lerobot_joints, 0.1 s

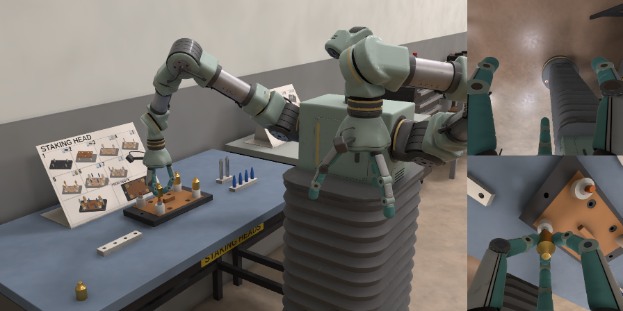R joints 134 27 120 110 41 42 -127, 256 -588 111, 0 0 -100, -98 -18 0, 20, tips 0 -18 145, 17 10 145, -15 9 145. L joints 128 38 -105 89 -105 125 -53, 486 229 366, 0 0 -100, 51 -86 0, 142, tips 0 82 147, 71 -41 147, -71 -41 147. Torso joints 392. Base. Camera 1261 570 698, -74 -61 -30, -63 78 -2
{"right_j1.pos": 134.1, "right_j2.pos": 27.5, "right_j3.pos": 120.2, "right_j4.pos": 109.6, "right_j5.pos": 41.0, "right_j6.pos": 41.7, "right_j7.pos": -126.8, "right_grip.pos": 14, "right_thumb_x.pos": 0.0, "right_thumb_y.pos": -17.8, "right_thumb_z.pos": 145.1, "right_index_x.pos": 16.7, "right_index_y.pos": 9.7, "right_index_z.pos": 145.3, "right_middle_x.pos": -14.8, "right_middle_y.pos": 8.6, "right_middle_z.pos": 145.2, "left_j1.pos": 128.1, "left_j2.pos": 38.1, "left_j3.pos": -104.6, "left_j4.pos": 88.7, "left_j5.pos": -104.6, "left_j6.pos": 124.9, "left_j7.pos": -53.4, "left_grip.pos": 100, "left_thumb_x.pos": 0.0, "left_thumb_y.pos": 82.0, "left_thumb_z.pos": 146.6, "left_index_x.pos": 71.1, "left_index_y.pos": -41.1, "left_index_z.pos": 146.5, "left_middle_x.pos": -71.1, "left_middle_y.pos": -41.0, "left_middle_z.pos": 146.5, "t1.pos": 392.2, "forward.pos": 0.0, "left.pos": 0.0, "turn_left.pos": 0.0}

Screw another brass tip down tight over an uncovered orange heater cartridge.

{"right_j1.pos": 133.7, "right_j2.pos": 28.0, "right_j3.pos": 120.9, "right_j4.pos": 109.7, "right_j5.pos": 41.8, "right_j6.pos": 40.8, "right_j7.pos": -127.0, "right_grip.pos": 4, "right_thumb_x.pos": 0.0, "right_thumb_y.pos": -0.3, "right_thumb_z.pos": 135.4, "right_index_x.pos": -7.3, "right_index_y.pos": -4.2, "right_index_z.pos": 129.3, "right_middle_x.pos": 8.1, "right_middle_y.pos": -1.5, "right_middle_z.pos": 131.2, "left_j1.pos": 128.1, "left_j2.pos": 38.1, "left_j3.pos": -104.6, "left_j4.pos": 88.7, "left_j5.pos": -104.6, "left_j6.pos": 124.9, "left_j7.pos": -53.4, "left_grip.pos": 100, "left_thumb_x.pos": 0.0, "left_thumb_y.pos": 82.0, "left_thumb_z.pos": 146.6, "left_index_x.pos": 71.1, "left_index_y.pos": -41.1, "left_index_z.pos": 146.5, "left_middle_x.pos": -71.1, "left_middle_y.pos": -41.0, "left_middle_z.pos": 146.5, "t1.pos": 392.2, "forward.pos": 0.0, "left.pos": 0.0, "turn_left.pos": 0.0}
